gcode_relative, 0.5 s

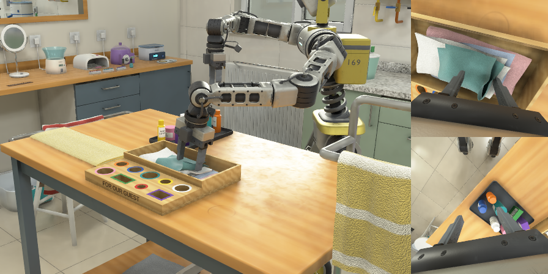R 429 25 183, 0 1 -100, -31 95 1, 75. L 482 526 55, 16 -12 -98, -76 62 -20, 65. Base. Camera 365 1830 553, 5 -95 -31, -100 -6 1

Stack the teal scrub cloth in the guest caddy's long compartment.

T2 G91 G1 X-10.2 Y9.7 Z3.4 A6.7 B7.9 C0.5 S80.1
